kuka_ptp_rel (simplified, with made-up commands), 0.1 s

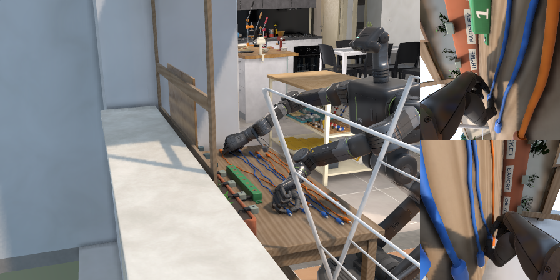R joints 69 60 -81 101 14 -66 28, 579 -413 4, 23 -71 -67, 95 30 1, 1, tips 18 35 106, 19 59 108, 7 44 69, -10 40 61, -21 40 56. L joints 94 40 -114 97 26 -83 53, 584 319 4, 9 75 -66, -99 11 0, 2, tips 18 -35 106, 18 -59 109, 6 -44 69, -10 -40 61, -21 -39 55. Torso joints 218. Base. Camera 1185 1647 685, -23 -93 -27, -97 25 -4

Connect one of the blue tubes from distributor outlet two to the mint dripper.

R: PTP_REL {A1 0.33, A2 0.00, A3 0.14, A4 0.56, A5 0.31, A6 -0.74, A7 -0.41}
R: GRIP(0.0)
R: SET_thumb({thumb_x -0.5, thumb_y -3.0, thumb_z 2.3})
R: SET_index({index_x 0.1, index_y 2.8, index_z 3.0})
R: SET_middle({middle_x 0.0, middle_y 0.0, middle_z -1.0})
R: SET_ring({ring_x 0.0, ring_y 0.0, ring_z -1.0})
R: SET_little({little_x -0.5, little_y -0.4, little_z -1.2})
L: PTP_REL {A1 0.55, A2 -0.11, A3 -0.08, A4 0.28, A5 0.46, A6 -0.28, A7 -0.09}
L: GRIP(0.5)
L: SET_thumb({thumb_x -0.4, thumb_y 3.0, thumb_z 1.9})
L: SET_index({index_x -0.5, index_y -2.7, index_z 2.4})
L: SET_middle({middle_x 0.0, middle_y 0.0, middle_z -1.0})
L: SET_ring({ring_x 0.1, ring_y 0.1, ring_z -1.8})
